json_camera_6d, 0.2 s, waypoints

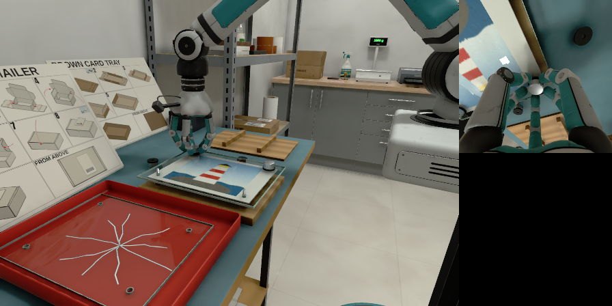R -94 -17 774, -2 94 34, 23 -33 91, 32, tips 0 -24 146, 22 -7 146, 14 19 146, -14 19 145, -22 -7 146. Base. Camera 315, 3 -94 -34
{"arm": {"position": [-0.094, -0.017, 0.774], "rotation": [-0.972, -0.099, 0.213, 0.234, -0.329, 0.915], "gripper": 0.032, "thumb": [0.000, -0.024, 0.146], "index": [0.022, -0.007, 0.146], "middle": [0.014, 0.019, 0.146], "ring": [-0.014, 0.019, 0.145], "little": [-0.022, -0.007, 0.146]}, "base": [0.000, 0.000, 0.000]}

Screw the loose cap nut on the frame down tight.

{"arm": {"position": [-0.094, -0.017, 0.774], "rotation": [-0.978, 0.050, -0.202, -0.207, -0.335, 0.919], "gripper": 0.034, "thumb": [0.000, -0.025, 0.147], "index": [0.023, -0.008, 0.147], "middle": [0.014, 0.020, 0.147], "ring": [-0.015, 0.020, 0.146], "little": [-0.023, -0.008, 0.146]}, "base": [0.000, 0.000, 0.000]}
